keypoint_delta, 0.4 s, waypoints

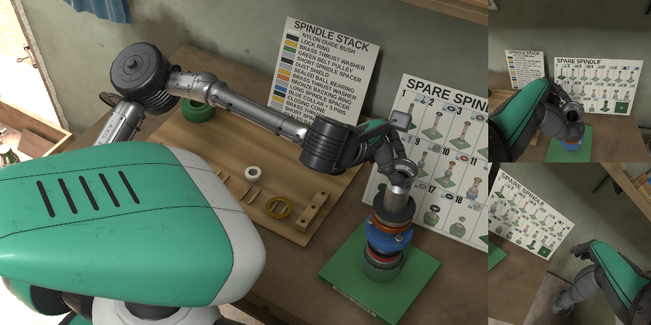R 430 645 445, 1 100 2, 59 -2 81, 96, tips 15 -12 123, 21 106 124, 4 106 125, -13 107 122, -28 104 102. L 222 724 631, 58 81 -9, -17 1 -99, 29, tips 16 -15 124, 15 -74 125, 7 -45 63, -10 -43 56, -22 -42 51. Base. Camera 1050, -4 74 67, 100 5 0

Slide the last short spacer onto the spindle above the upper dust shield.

R500500500 L501528500502500515497501487t501485498i502514498m500500501r500500501l500500500 B500500500
